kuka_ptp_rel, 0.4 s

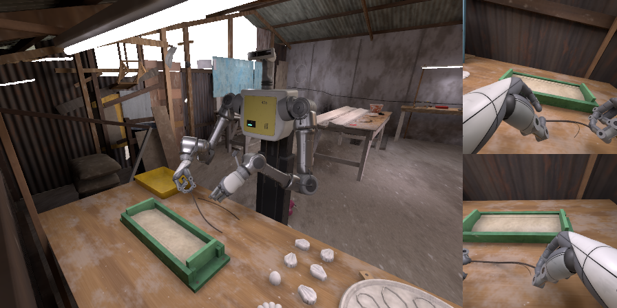R joints 26 14 -30 111 20 -88 74, 614 -40 898, -8 55 -83, 94 -24 -26, 0, tips 19 46 123, 20 57 124, 7 48 68, -11 46 60. L joints 11 16 -25 122 8 -69 75, 604 98 926, 25 -66 -71, -93 -36 0, 4, tips 17 -36 122, 19 -65 124, 7 -47 81, -11 -43 71. Torso joints 761. Base. Camera 1134 666 1382, -71 -62 -33, -65 76 0

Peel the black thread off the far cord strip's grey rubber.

R: PTP_REL {A1 0.02, A2 -0.02, A3 0.02, A4 0.04, A5 -0.01, A6 -0.08, A7 0.00}
L: PTP_REL {A1 -4.60, A2 -4.76, A3 -1.82, A4 -1.47, A5 -9.52, A6 6.40, A7 8.50}
L: GRIP(3.8)
